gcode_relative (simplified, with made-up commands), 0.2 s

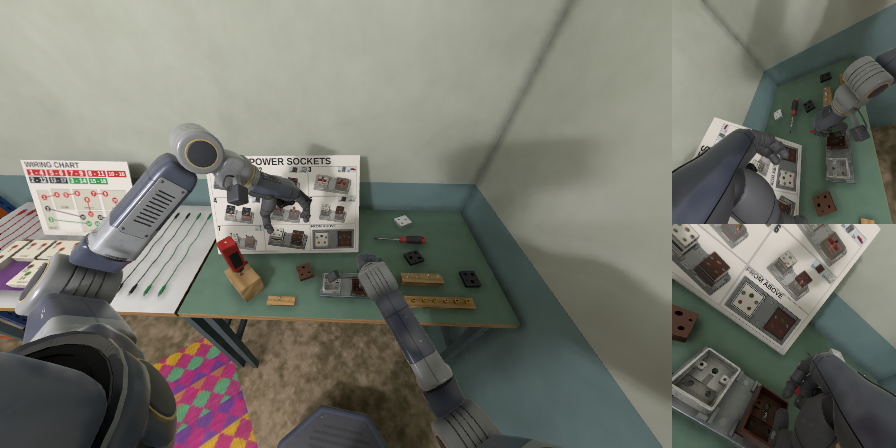R 518 -1 62, 9 1 -100, 99 13 9, 5, tips 18 32 106, 18 62 108, 7 43 74, -10 41 63, -22 39 59. L 473 191 323, 0 0 -100, -64 76 0, 71, tips 15 -4 124, 24 -90 125, 6 -89 125, -10 -40 66, -21 -39 60. Base. Camera 114 15 693, 70 12 -70, 17 -99 0

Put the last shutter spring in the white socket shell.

T1 G91 G1 X-6.1 Y17.9 Z3.4 A-0.1 B0.3 C0.0 S5.1
T1 M100 (ring) 0.0 0.0 0.9
T2 G91 G1 X0.0 Y0.0 Z0.0 A0.0 B0.0 C0.0 S70.3
